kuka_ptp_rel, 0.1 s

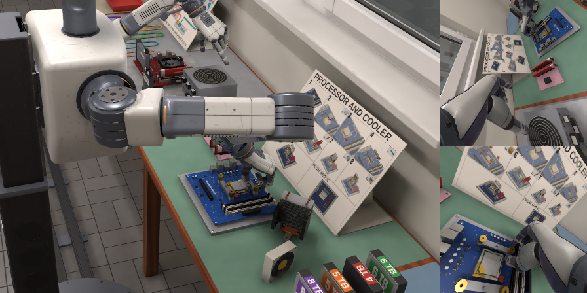R joints 97 25 -130 118 -141 70 -57, 484 -104 50, 0 0 -100, 98 -18 0, 12, tips 15 27 124, 15 66 125, 6 44 74, -10 41 66, -22 39 60. L joints 30 51 -4 112 78 -90 -47, 519 320 242, 32 12 -94, -34 94 0, 65, tips 15 7 124, 15 -101 125, 6 -44 74, -10 -40 66, -21 -39 60. Torso joints 669. Camera -166 -1168 1008, 37 74 -56, 92 -39 8

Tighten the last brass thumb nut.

R: PTP_REL {A1 -2.56, A2 3.26, A3 1.95, A4 -0.43, A5 -2.55, A6 -4.21, A7 -8.25}
R: GRIP(12.7)
L: PTP_REL {A1 -1.30, A2 -0.03, A3 0.37, A4 0.16, A5 -0.31, A6 0.73, A7 -0.53}
L: GRIP(64.4)
SET_torso({t1 6.6})
